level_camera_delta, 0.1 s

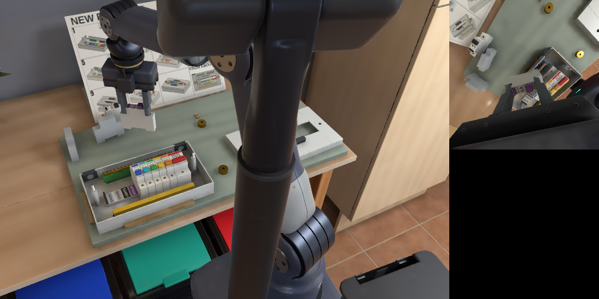R -190 620 769, 1 100 0, 99 -1 -13, 44. Camera 806, 2 70 72, 100 -3 0

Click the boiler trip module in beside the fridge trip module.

R493486443500553501490
